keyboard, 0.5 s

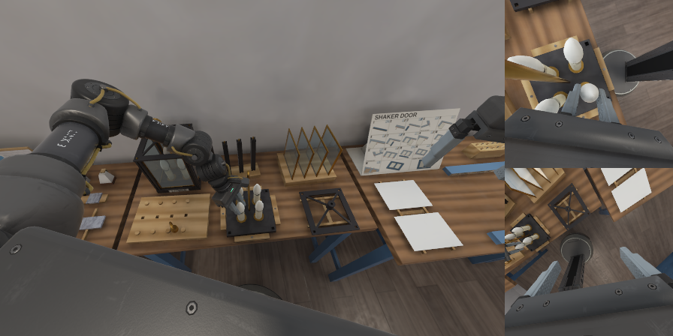R 392 268 215, 0 100 0, 97 0 -25, 110. L -48 645 317, 38 90 -20, -45 0 -89, 30. Base. Head 14 52. Camera 774, 0 79 62, 100 0 0

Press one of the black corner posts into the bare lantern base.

L> d1 r6 z15
